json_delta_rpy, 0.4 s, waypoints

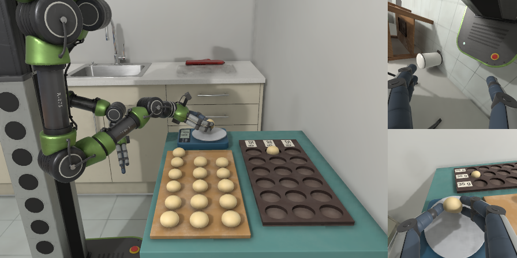R 499 48 924, 91 -7 -41, -8 -100 0, 28, tips 0 -23 145, 12 22 146, -12 22 146. L 147 129 713, 16 -63 -76, -19 74 -65, 126, tips 0 75 145, 12 -74 147, -12 -74 147. Base. Camera 383 -1051 1351, 5 93 -38, 100 -6 -2

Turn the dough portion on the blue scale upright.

{"right": {"position": {"x": -0.1, "y": 0.1, "z": -13.2}, "rotation": {"roll": -1.1, "pitch": -14.8, "yaw": 0.5}, "grip": 0.11, "thumb": {"thumb_x": 0.0, "thumb_y": 3.2, "thumb_z": -1.3}, "index": {"index_x": 0.0, "index_y": -4.5, "index_z": -1.0}, "middle": {"middle_x": 0.0, "middle_y": -4.5, "middle_z": -0.9}}, "left": {"position": {"x": 0.1, "y": -0.1, "z": 0.1}}, "base": {"forward": 0.4, "left": 0.6, "turn_left": 0.0}}
